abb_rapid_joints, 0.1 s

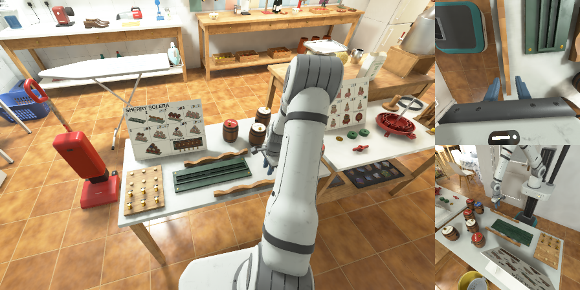R joints 24 42 112 -1 26 62, 507 -204 126, 0 -1 -100, 100 7 0, 34. Torso joints 600. Base. Head -11 45. Camera 3 135 853, 69 -13 -71, -19 -98 0
MoveAbsJ [24.4,41.5,112.3,-0.8,26.1,62.3], vmax, fine, tool0;
g_MoveTo 34.3;
Set_torso [599.8];
Set_base [0.0,0.0,0.0];
Set_head [-10.9,45.4];

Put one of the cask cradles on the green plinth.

MoveAbsJ [24.3,41.7,112.4,-0.7,25.7,62.2], vmax, fine, tool0;
